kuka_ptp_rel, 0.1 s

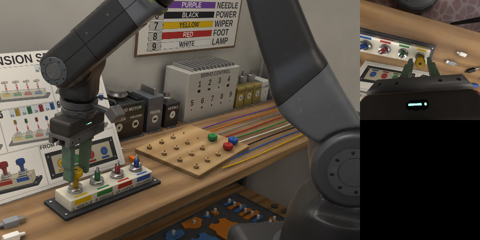R joints -62 42 93 0 45 -168, 339 390 80, 0 0 -100, -77 64 0, 37. Torso joints 462. Base. Camera -448 431 492, 90 -28 -34, -25 -96 11

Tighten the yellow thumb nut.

PTP_REL {A1 0.02, A2 0.08, A3 -0.08, A4 0.00, A5 0.01, A6 0.09}
